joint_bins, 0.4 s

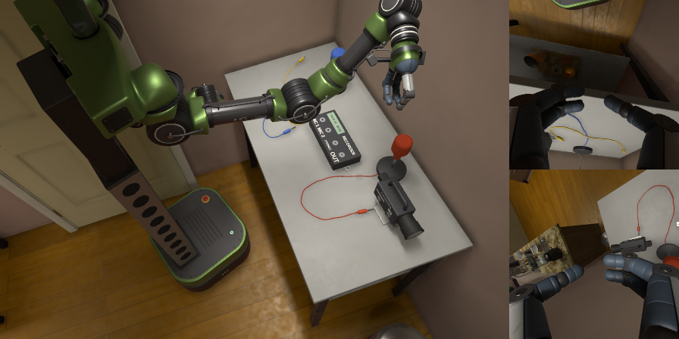R joints 24 74 68 89 112 36, 526 -606 1431, -37 -40 -84, 47 69 -55, 25, tips 0 -22 129, 12 20 130, -12 20 130. L joints -42 -11 123 -44 -112 -74, 380 67 905, 26 -10 -96, 25 97 -4, 25, tips 0 22 130, 12 -20 131, -12 -20 131. Torso joints 660. Base. Camera -52 -898 2134, 25 46 -85, 79 -60 -9

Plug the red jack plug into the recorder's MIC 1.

131 94 152 149 127 142 50 128 128 128 128 128 128 128 128 128 128 128 128 128 128 128 50 128 128 128 128 128 128 128 128 128 128 128 128 128
